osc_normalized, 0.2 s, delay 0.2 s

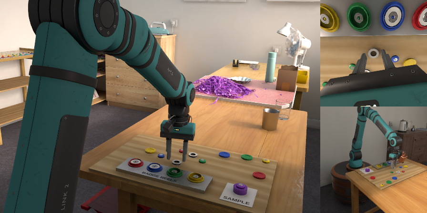R 730 -139 37, 0 0 -100, 0 100 0, 42. Camera -244 -292 508, 94 21 -29, 22 -97 3

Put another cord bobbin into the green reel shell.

[-0.003, 0.001, -0.002, 0.000, 0.000, 0.000, 0.23]
